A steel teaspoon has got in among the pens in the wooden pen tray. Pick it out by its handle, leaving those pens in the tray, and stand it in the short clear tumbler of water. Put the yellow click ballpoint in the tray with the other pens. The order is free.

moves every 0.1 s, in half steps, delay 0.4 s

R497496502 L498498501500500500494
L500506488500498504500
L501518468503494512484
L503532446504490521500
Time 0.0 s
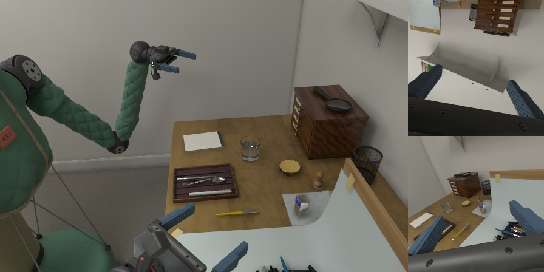C535 R499606329569516570571501430110e365674263 L477604513587507451549492587110e377714547

L507542426505486530489
L507550415506484534500e549490466
L506554410507484536490e557490456
L505554409507484536500e560486452
L504550410507486536489e563470483
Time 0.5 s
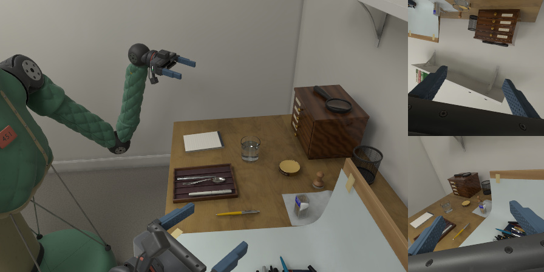C535 R499606329569516570571501430110e365674263 L479610505588518456545496589085e379713546

L502550411507486536500e565446527
R498496504 L502552411508484538489e574428548
L503554408508484538500e583418540
L503552408507484536490e585418521
L502552411507486536500e585420503
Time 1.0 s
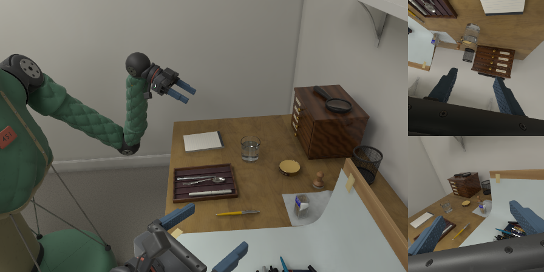C535 R499607329569516571571501430110e365674263 L481625480582549471532503595062e394709538

R497496499 L501550409505486537489e585420484
L502550406506486539500e585422469
L500548405506486539490e585414469
L499548410505486537500e579406475
L500544415504486536496e572410468
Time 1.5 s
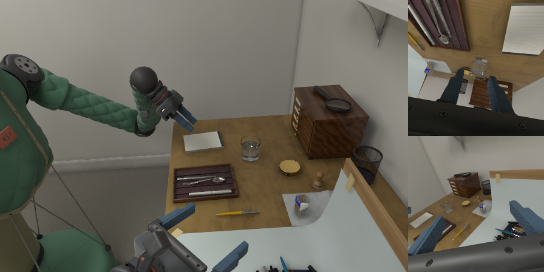C535 R499607330569516571571501430110e365674263 L483640455564575487515504599032e415689545

L500534429502488529500e555434460
R497496502 L497524447501492521500e536460463
L497512469500496512500e520480475
R498494504 L497502488499498506500e507494486
hold
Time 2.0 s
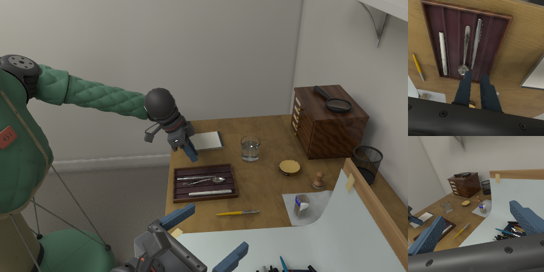C535 R499607329569516570571501430110e365674263 L484653430537593500499501600016e437665538

hold
hold
hold
hold
L498494504
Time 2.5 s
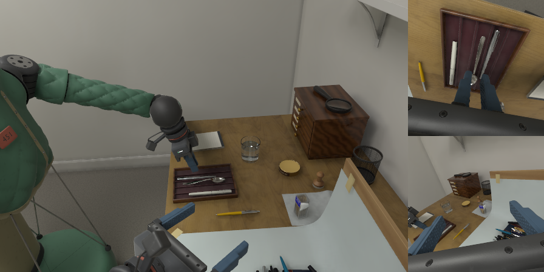C535 R499606330569516570571501430110e365674263 L483656425530595502495500600016e442660533

hold
R497496502
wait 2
L509518499e508474516
L519540497e512452533
L519552500e511446536
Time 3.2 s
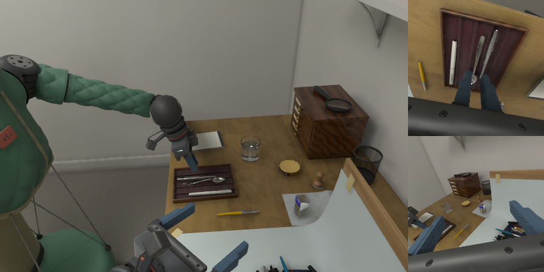C535 R499606329569516571571501430110e365674263 L483656425530595501495500600016e442660533

L513554501e509450532
L506542501e506466520
L501526502e504480509
L496512500e501494502
hold
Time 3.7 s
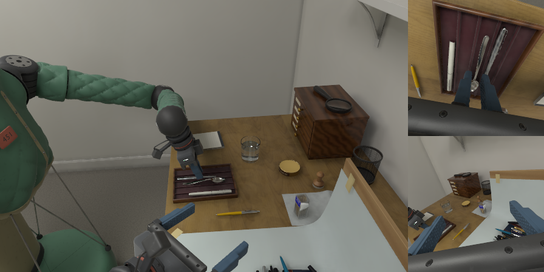C535 R499606329569516570571501430110e365674263 L487665424530595502495500600016e443651539

hold
L499496503500500500484
hold
hold
hold
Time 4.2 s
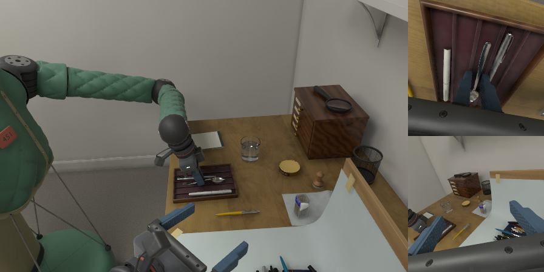C535 R499606329569516571571501430110e365674263 L487670424530595501495500600016e444646543

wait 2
L498476501e512470500
L501452502498498501500e519440504
L509436506493490507500e518438505
L516434514487480513500e512440511
L525440520481468519500e504462514
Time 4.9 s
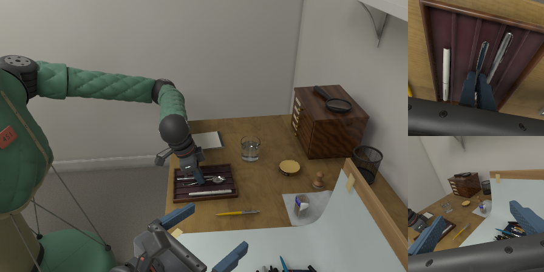C535 R499606329569516571571501430110e365674263 L487670424530596502495500600006e444646543

L531446523476460522500e498492511
L535452521475458523500
L537450521475458523500
L536454522475460521500
L536454522474458522500
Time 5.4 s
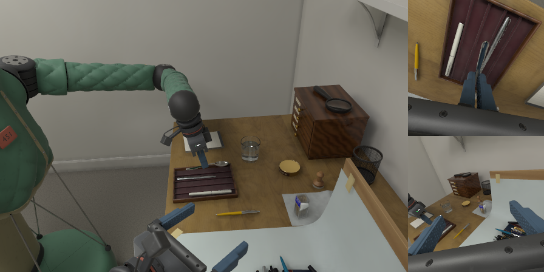C535 R499606329569516571571501430110e365674263 L492655427519598496477509597006e447630547

L538456523475456523500
L541460523475458523500
L544466524475458523500
L544472524475458523500
L547474525475458523500
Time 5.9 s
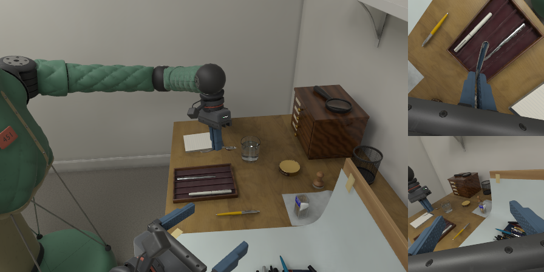C535 R499606329569516571571501430110e365674263 L502643433504597476439521576006e445633550

L548478526474458522500
L549486528474458522500
L552490529475458523500
L552494529476460522500
L548496526479464519500
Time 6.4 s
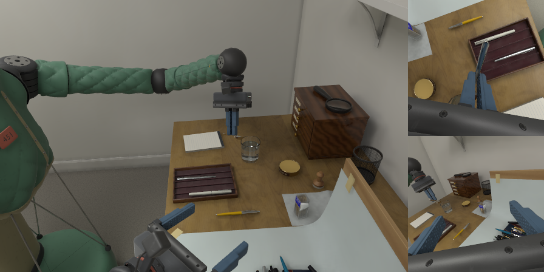C535 R499606329569516571571501430110e365674263 L515635439496589454411518541006e443637552

L537498521484470515500
L526500514488480510500
L512496507493490504500
hold
L497496502
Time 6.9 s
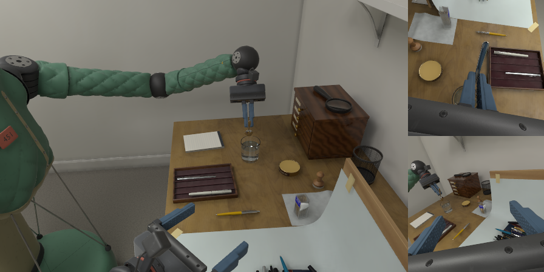C535 R499606329569516571571501430110e365674263 L528634446500576435400504503006e439643555

hold
hold
hold
L498518504
L497540507
L498556511
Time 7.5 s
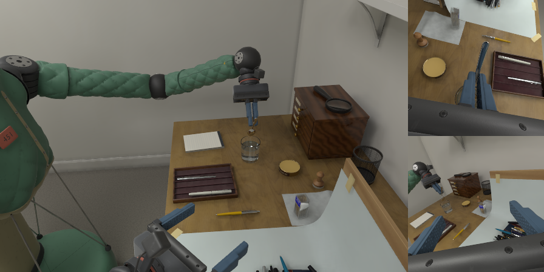C535 R499606329569516571571501430110e365674263 L531634447502573432400500497006e438645555

L499558510
L499554510
L498544508
L497532507
L498524504500500500510
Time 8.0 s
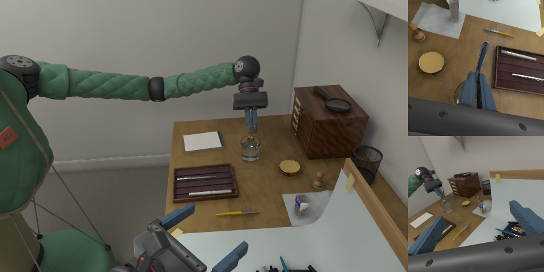C535 R499606329569516571571501430110e365674263 L531643449502573432400500497006e436649556

hold
L498502501
hold
hold
hold
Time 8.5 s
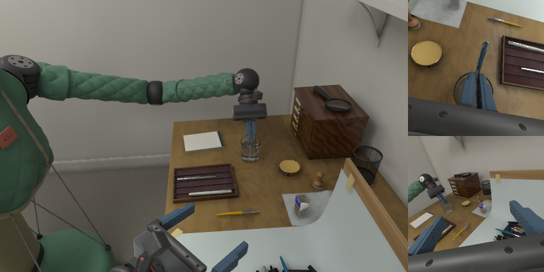C535 R499606329569516571571501430110e365674263 L531654450502573432400500497006e433654558

R504512521495506508494 L497478514
R508530542490512518482 L496458527500500500504e504490500
R513548565487518528500e525452479 L494436539
R516560577485522536482e547454489 L488428544500500500516
R517566582483526540500e573468506 L466428548
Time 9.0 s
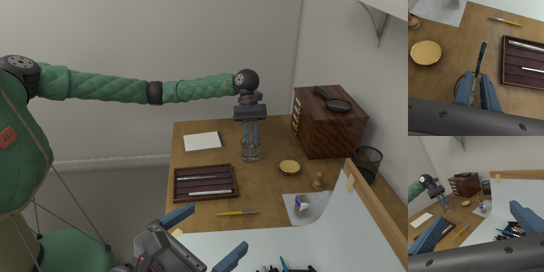C535 R499607330569517570571501430110e365674263 L531654450502573432400500497016e433654558

R517566582480526539488e591486527 L444436546500500500513
R516566585481526541500 L428444544
R516566587481528541488 L421448539500500500511
R515566586483526540500 L423456535
R514566584483526540488 L428460532498500501504
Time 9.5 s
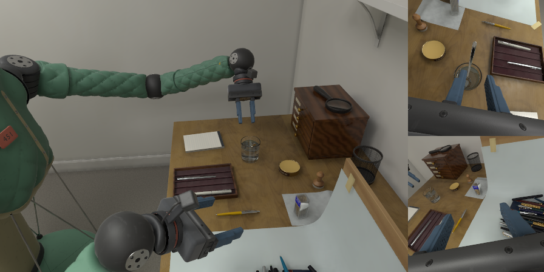C535 R504623349572546552555509417069e373663259 L526637461502574432400500497042e431648564

R513568587481526541500 L442468525
R511566588481526541489 L460478519
R510560582483524540500e602494592 L479488509
R508554576483522537496e590462566
R506542558487518528500e569448541
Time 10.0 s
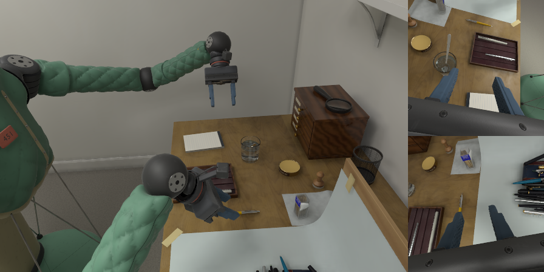C535 R508642371558578525528510405043e402664275 L507626470503573432400500496060e422645578

R502526539491514520500e548458526
R499512520e525480517
Re510496508
hold
L497498499
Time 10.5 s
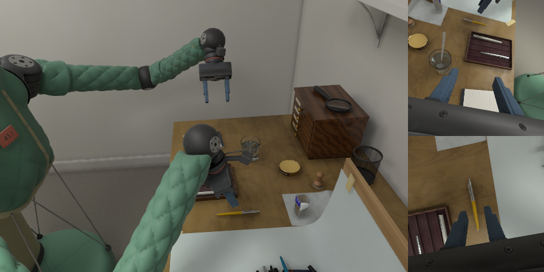C535 R511657390533594503507500400028e426658294 L503624472502573432400500496060e419644581

R497498499500500500500
hold
L498496497
hold
L498498497
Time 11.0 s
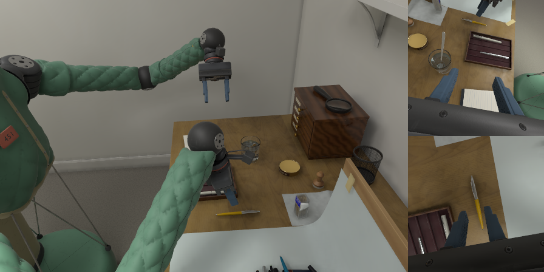C535 R511658392531595501505500400028e429655296 L503624472502573432400500496060e419645581

hold
hold
hold
R506518498e500492496
R515538497e499482487
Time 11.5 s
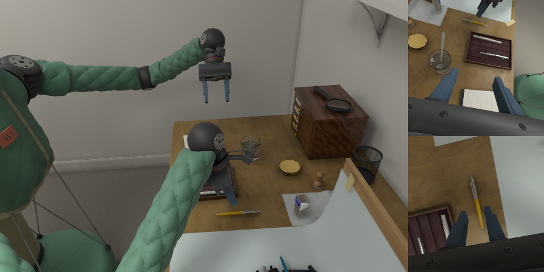C535 R511658392531595501505500400028e429655296 L503624471502573432400500496060e419645581

R514550496e495496492
R507552500
R503542501502500499500
R500528500
R499510498
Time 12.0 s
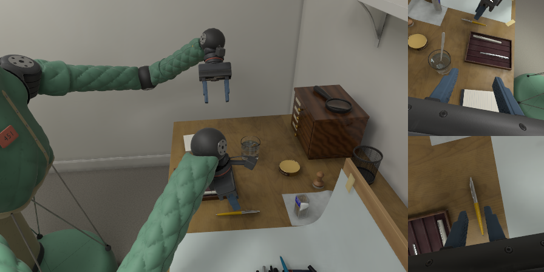C535 R513663392531595501505500400028e429653294 L503624471502573432400500496060e419645581

hold
R497498499
R497498499500500500472
hold
hold
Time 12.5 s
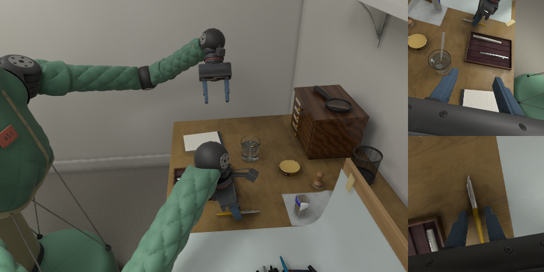C535 R514672392531595502505500400028e427656293 L503624471502573432400500496060e419645581

hold
hold
hold
hold
hold
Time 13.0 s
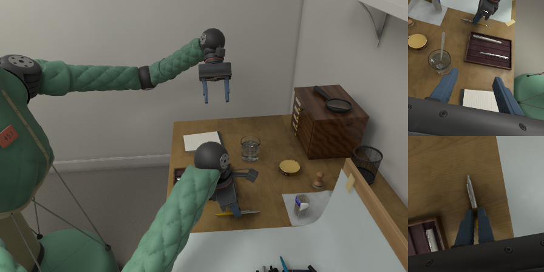C535 R514672392531595502505500400008e427656293 L503624471502573432400500496060e419645581

hold
hold
R497494499
hold
hold
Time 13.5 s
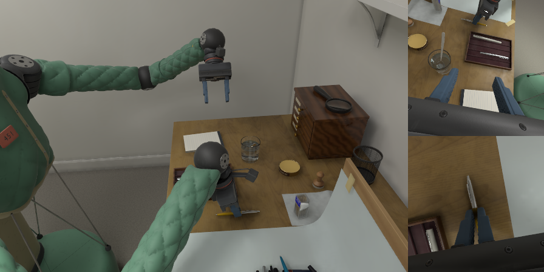C535 R514672392531595502505500400007e427656293 L503624471502573432400500496060e419645581

hold
R497474499
R493448504
R476436525
R456442550500498500500
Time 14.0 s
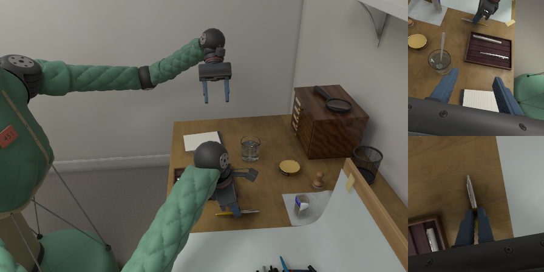C535 R514672392531595502505500400007e427656293 L503624471502573432400500496060e419645581

R440458569e535470525
R430474580500498500500e538450518
R429492579500498500500e533462522
R435504573501498502500e528488532
R447508558501498502500e523486525
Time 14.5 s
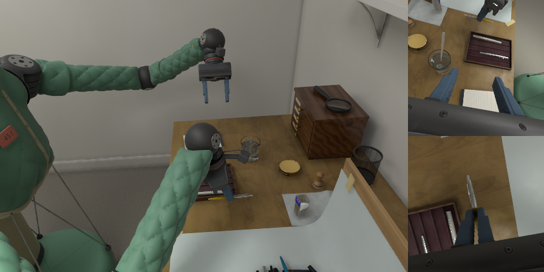C535 R507660399531595502505500400007e430652295 L503624471502573432400500496060e419645581

R464506537e519478514
R480502517e509484503
L498496497
hold
hold
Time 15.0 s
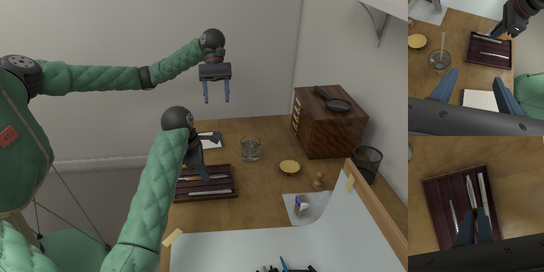C535 R491660417531595502507500400007e438643301 L503624471502573432400500496060e419645581

hold
hold
L497496499
hold
hold
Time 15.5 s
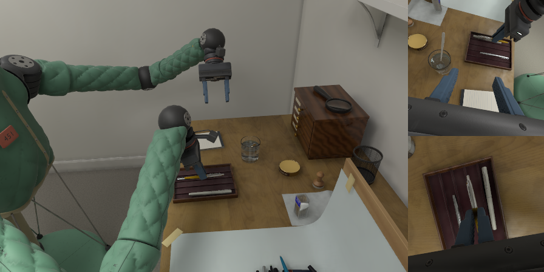C535 R490660419531595502507500400007e440641301 L503624471502573432400500496060e419645581

hold
R498512497
R496528498
R496536498
R496536498
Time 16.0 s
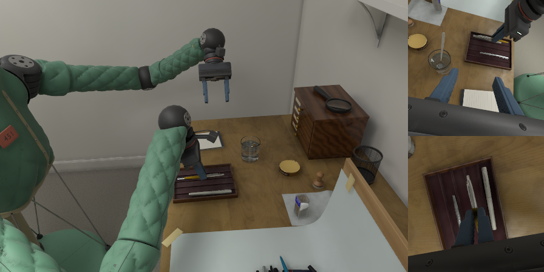C535 R490660419531595502507500400007e440641301 L503624471502573432400500496060e419645581

R499528498
R499518498500500500510
R497508499500500500507
hold
hold
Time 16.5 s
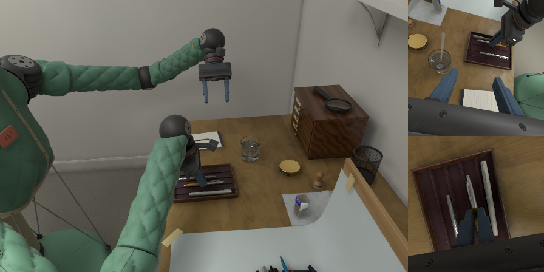C535 R490668419531595502507500400007e438644300 L503624471502573432400500496060e419645581

hold
hold
R499494498
R499480498
R496460498500500500510
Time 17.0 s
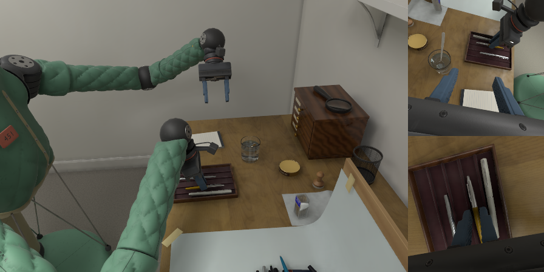C535 R490670419531595502507500400014e437645300 L503624471502573432400500496060e419645581

R485440495
R471426492500500500526e510464494
R456422488e510436482
R447422484500500500513e507414470
R446430482e502418470
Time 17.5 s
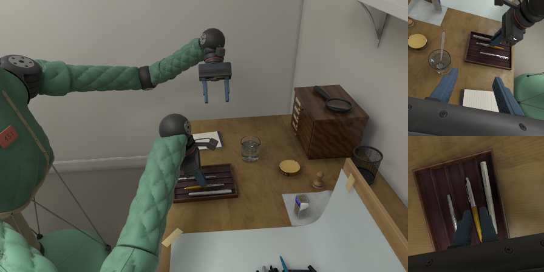C535 R489665419531595502507500400016e438644300 L503624471502573432400500496060e419645581

R451438484500500500506e499422472
R462452489e499446484
R473466491e498472489
R485484495e499498498
hold
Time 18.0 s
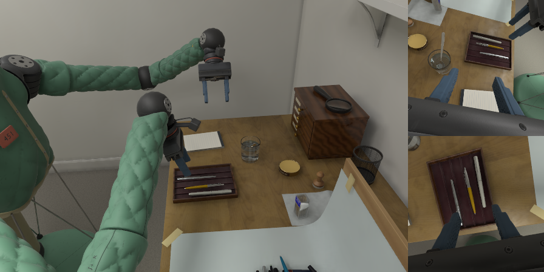C535 R477646415531595502507500400059e440626295 L503624471502573432400500496060e419645581

hold
hold
hold
hold
R498496501
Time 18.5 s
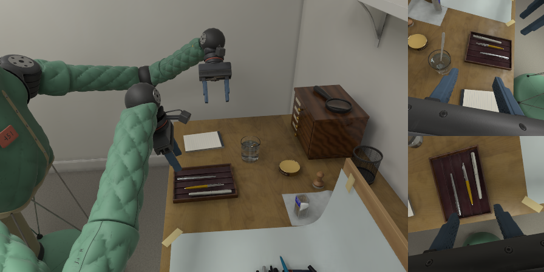C535 R473640414531595502507500400059e439618292 L503624471502573432400500496060e419645581

hold
hold
hold
hold
hold
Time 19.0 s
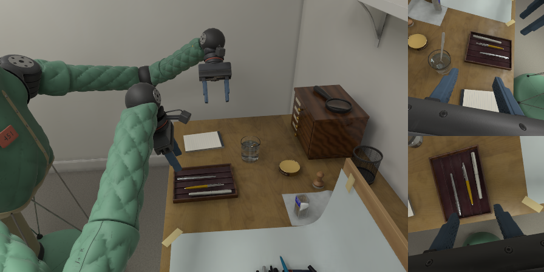C535 R473640414531595502507500400059e439618292 L503624471502573432400500496060e419645581

hold
hold
hold
hold
hold
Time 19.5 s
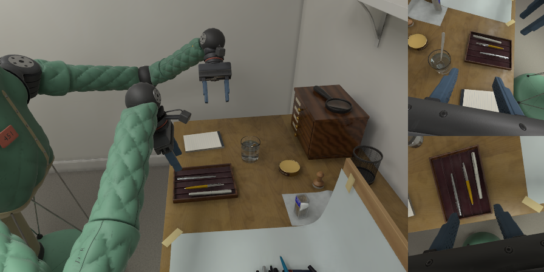C535 R473640414531595502507500400059e439618292 L503624471502573432400500496060e419645581

hold
hold
hold
hold
hold
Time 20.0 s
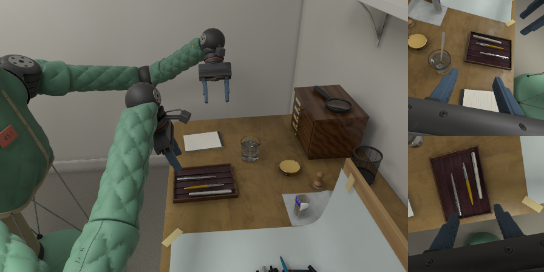C535 R473640414531595502507500400059e439618292 L503624471502573432400500496060e419645581

hold
hold
hold
hold
hold
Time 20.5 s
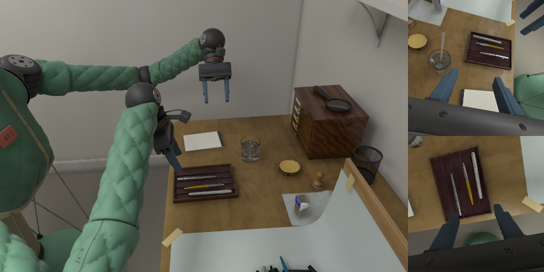C535 R473640414531595502507500400059e439618292 L503624471502573432400500496060e419645581

done
